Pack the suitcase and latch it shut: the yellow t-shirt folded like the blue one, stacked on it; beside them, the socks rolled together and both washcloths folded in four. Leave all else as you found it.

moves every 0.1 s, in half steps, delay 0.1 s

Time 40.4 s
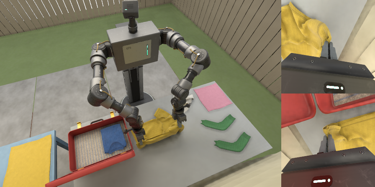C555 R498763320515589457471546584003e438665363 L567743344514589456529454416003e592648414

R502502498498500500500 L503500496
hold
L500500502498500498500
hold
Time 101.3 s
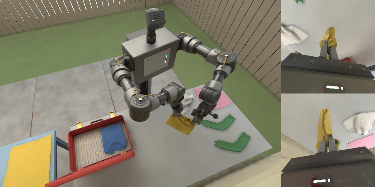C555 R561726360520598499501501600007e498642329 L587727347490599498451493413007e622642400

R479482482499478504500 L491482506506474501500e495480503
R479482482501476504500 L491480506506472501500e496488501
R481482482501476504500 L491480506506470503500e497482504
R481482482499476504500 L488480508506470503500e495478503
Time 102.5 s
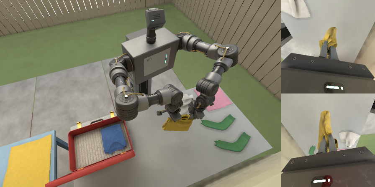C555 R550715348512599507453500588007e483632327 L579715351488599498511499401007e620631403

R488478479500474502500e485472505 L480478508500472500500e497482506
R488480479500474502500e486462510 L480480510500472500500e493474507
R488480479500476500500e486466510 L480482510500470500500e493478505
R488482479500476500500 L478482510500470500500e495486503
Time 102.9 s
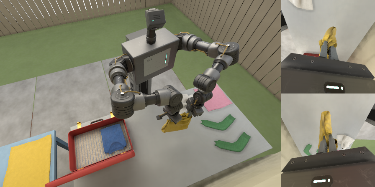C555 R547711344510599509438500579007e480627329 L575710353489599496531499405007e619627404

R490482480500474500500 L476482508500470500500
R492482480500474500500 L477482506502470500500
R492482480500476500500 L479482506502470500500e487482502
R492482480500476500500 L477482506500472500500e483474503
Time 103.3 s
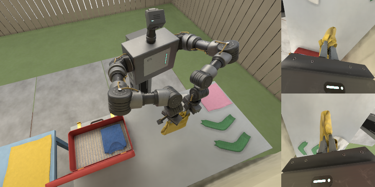C555 R545707340509599510427500568007e478624329 L571707354490599494548500412007e618626404

R492484480500474500500 L474482507500472500500e483476503
R493486482500474500500 L472486507500470500500
R493488482500476500500 L475488505500470500500
R495492483498476500500 L475494503500470500500
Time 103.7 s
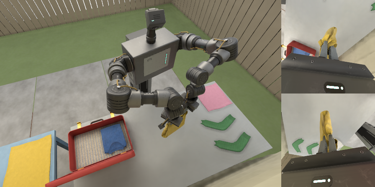C555 R543704336507599512415500553007e477622330 L565704356492599492567500426007e614622404

R495496483496474499500 L473496503498470500500
R497498485494474499500 L471498503496472499500e478488496
R494498487492476499500 L473498503494472499500e472478499
R494500487492476499500 L473500503494470497500e470482496
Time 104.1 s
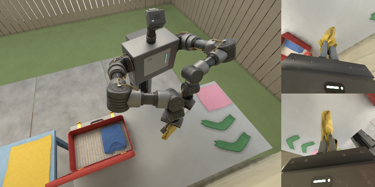C555 R543703332506599511407501538007e478620331 L560703356494599488581498441007e610620403

R496500487493476497500 L471500503496470497500e469492492
R499500486493476497500 L469498500496472499500
R498500487493476497500 L471500501494472499500
R498500489493478497500 L473500501494474497500
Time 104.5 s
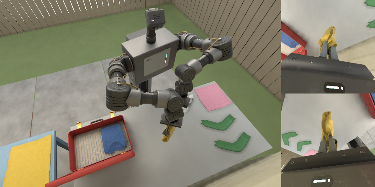C555 R542703330506600507403505524007e477619331 L555703356498599485590496457007e605619401

R498498491492480499500 L475500501496478497500
R499498494494484499500 L482498501496482499500
R501498496496488499500 L488500500498488500500
hold
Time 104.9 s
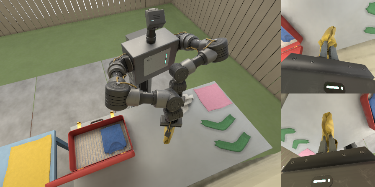C555 R541703328507600503401507509007e477618332 L550703356502598481596493473007e599619399

L498500500500498500500
hold
hold
hold
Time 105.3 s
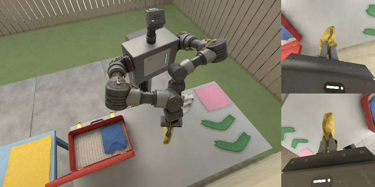C555 R542703328507600503401507508007e477618332 L549703356502598481597493475007e598619399

hold
hold
R500500500
B500500495
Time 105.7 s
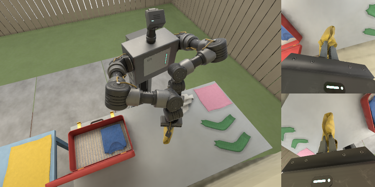C555 R542703328507600503401507508007e477618332 L549703356502598481597493475007e598619399

B500500485
B500500474
R496500499 B500500464
R494500499 L494500499 B500500455
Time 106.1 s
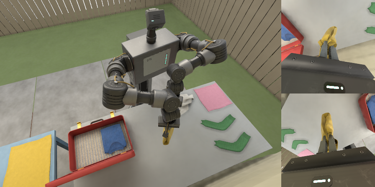C555 R535703326507600503401507513007e468618334 L544703355501598481595493470007e594619394

B500500447
B500500439
R498498502 B500500432
B500500427
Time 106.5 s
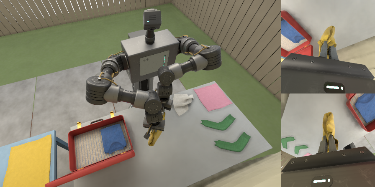C555 R512703324508600502404507529007e446618344 L526703351498598481589493455007e580619380

B500500422
B500500419
L498500502 B500500417
B500500416
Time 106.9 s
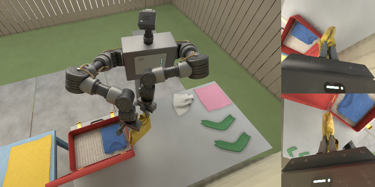C555 R480703328508600500413507549006e420618362 L499703350494598482577493436007e559619367

B500500416
L502498502 B500500418
B500500422
B500500426
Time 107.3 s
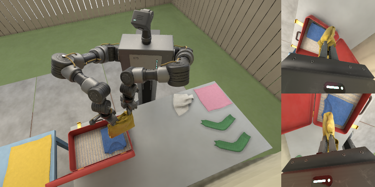C555 R448703339508600498428507569006e398618387 L472703357490598484559493420007e535619358

B500500431
B500500438
B500500446
R502500498 B500500454
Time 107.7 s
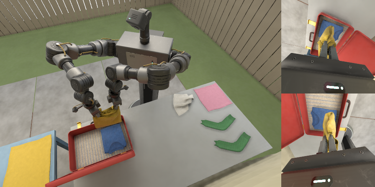C555 R427703352507600497441507580006e388618404 L454703365488598486544493411007e519619356

L504500499 B500500462
B500500472
B500500483
R505500497 L502498498 B500500493
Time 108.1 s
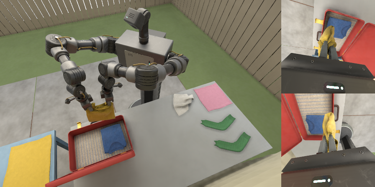C555 R415703362507600496450507586006e382618418 L443703372486598487534493406007e507619355

hold
hold
L502500498
R500498502
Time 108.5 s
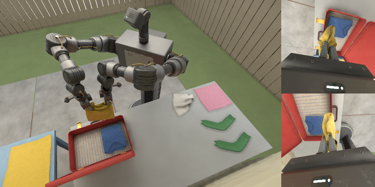C555 R415703363507600496451507587006e382618420 L443703373486598488532493406007e505619355

hold
L500500502
hold
hold
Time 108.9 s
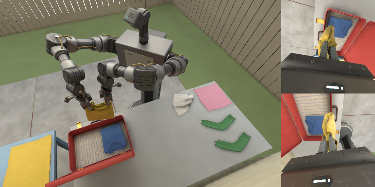C555 R414703363507600496451507587006e382618420 L443703373486598488532493406007e505619355

hold
hold
hold
hold
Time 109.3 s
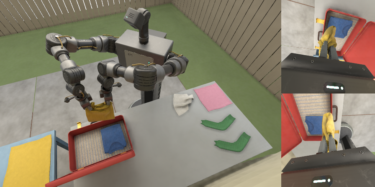C555 R415703363507600496451507587006e382618420 L443703373486598488532493406007e505619355

hold
hold
hold
hold
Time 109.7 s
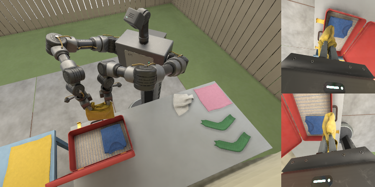C555 R415703363507600496451507587006e382618420 L443703373486598488532493406007e505619355

hold
hold
hold
hold
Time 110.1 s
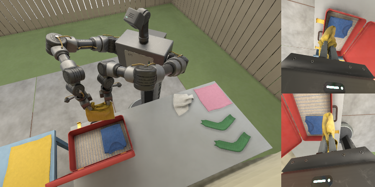C555 R415703363507600496451507587006e382618420 L443703373486598488532493406007e505619355

hold
hold
hold
hold
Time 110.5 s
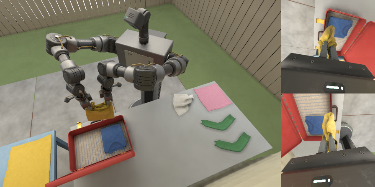C555 R415703363507600496451507587006e382618420 L443703373486598488532493406007e505619355

hold
hold
R502506500 L502506500
R504512499 L504512499
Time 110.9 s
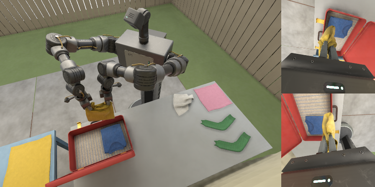C555 R415703363506600496451507587006e382619419 L443703373486598488532493406007e505619355

R507522497 L507522497
R507528497 L509528496
R509536498 L509536496
R509540498 L509540496
